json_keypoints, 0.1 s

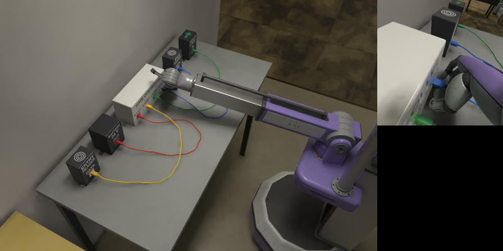R 867 115 35, 42 13 -90, 4 -99 -13, 11, tips 17 26 104, 18 70 105, 7 34 81, -8 29 74, -18 31 65. Base. Camera 172 1094 1156, 32 -57 -76, -87 -49 0
{"arm": {"points": [816.8, 99.0, 142.8, 866.3, 130.0, 36.9, 867.5, 99.5, 33.0], "thumb": [17.2, 26.3, 104.5], "index": [17.5, 69.7, 105.2], "middle": [6.9, 34.4, 81.4], "ring": [-8.1, 29.0, 73.5], "little": [-17.6, 31.4, 65.1]}, "base": [0.0, 0.0, 0.000]}

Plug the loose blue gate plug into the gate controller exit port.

{"arm": {"points": [812.1, 98.8, 154.3, 861.4, 134.2, 48.9, 862.9, 94.7, 43.8], "thumb": [16.2, 20.3, 105.5], "index": [16.5, 75.7, 105.2], "middle": [5.9, 36.2, 85.9], "ring": [-8.1, 30.0, 75.6], "little": [-17.8, 32.1, 66.7]}, "base": [0.2, 0.0, 0.000]}
